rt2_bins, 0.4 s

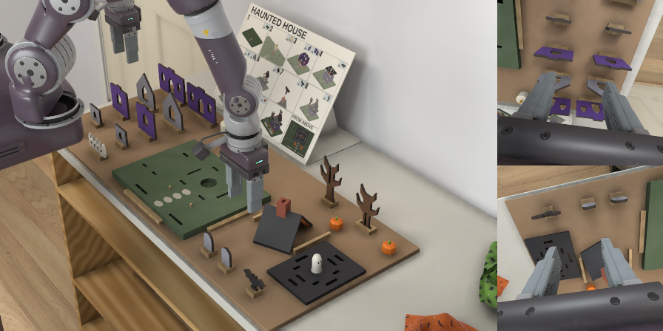R 325 -447 192, 0 0 -100, 0 100 0, 54. L 425 202 236, 0 1 -100, 2 100 1, 62. Base. Camera -428 -1518 1107, 49 69 -54, 81 -59 -2

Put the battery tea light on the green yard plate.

0 176 82 82 128 128 128 136 188 77 95 129 118 87 87 128 128 128
